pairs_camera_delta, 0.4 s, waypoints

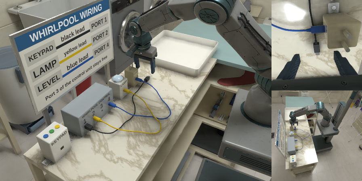R 44 -102 1113, 11 68 72, -85 -31 42, 70. Base. Camera 665, 0 -80 -60

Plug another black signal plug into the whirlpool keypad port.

position x=+1 y=+4 z=+5 rotation rx=-0.1 ry=-0.3 rz=+0.4 grip=-39 | base forward=+0 left=+0 turn_left=+0.0
